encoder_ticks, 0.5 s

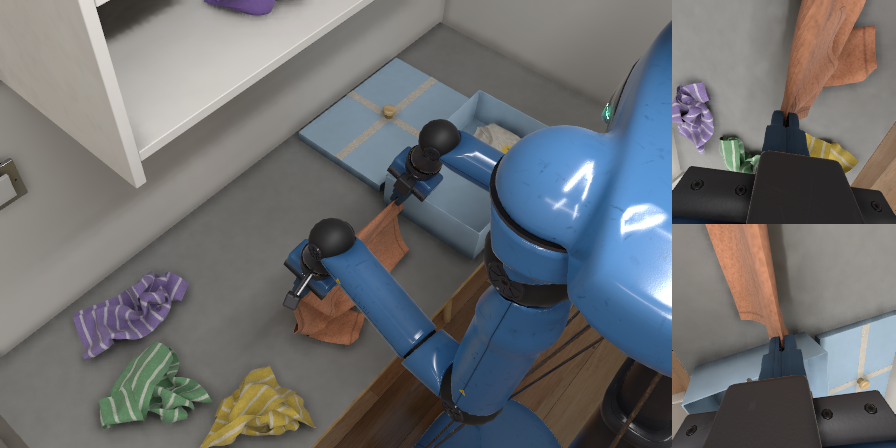R joints -14 -3 108 -4 -88 -76, 473 -133 179, 31 0 -95, 95 0 31, 3. L joints -8 -4 110 -2 -88 -82, 476 168 180, 32 -1 -95, -95 0 -32, 4. Torso joints 841. Base. Camera -37 705 1333, 39 -48 -79, -77 -64 1
1884,2016,3282,1997,1043,1180,3,1955,2005,3296,2022,1051,1116,4,841,0,0,2048

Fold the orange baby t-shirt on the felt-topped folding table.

1902,2081,3156,2007,1076,1166,1,1963,2071,3171,2025,1080,1110,1,841,0,0,2048
